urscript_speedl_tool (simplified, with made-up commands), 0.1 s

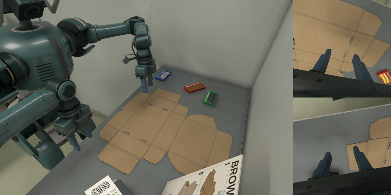R -207 499 404, 12 99 -6, 41 1 91, 52. L 18 464 694, 13 99 -7, 42 1 91, 52. Base. Camera 596, 2 60 80, 100 -3 0

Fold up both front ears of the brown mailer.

right: speedl(in_tool([-0.005, 0.109, 0.050, 0.01, -0.19, 0.03]), a=5)
right: rq_move(228)
left: speedl(in_tool([0.084, 0.171, 0.070, 0.00, -0.20, 0.08]), a=5)
left: rq_move(228)
set_base([0.000, 0.000, 0.00])
